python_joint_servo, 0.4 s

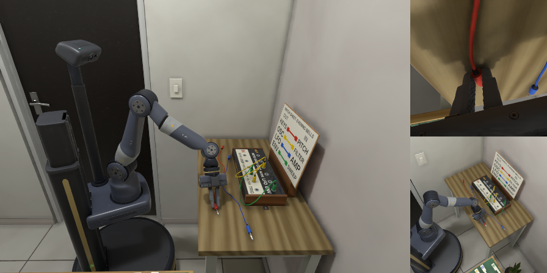R joints 36 28 90 -40 54 89, 377 -376 20, -12 -56 -82, 98 -22 0, 12. Torso joints 319. Base. Camera 19 -983 696, 39 80 -46, 90 -43 3
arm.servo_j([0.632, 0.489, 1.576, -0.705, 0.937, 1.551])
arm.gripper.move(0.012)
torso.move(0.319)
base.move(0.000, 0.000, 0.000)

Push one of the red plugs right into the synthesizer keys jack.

arm.servo_j([0.625, 0.379, 1.429, -0.429, 1.139, 1.448])
arm.gripper.move(0.000)
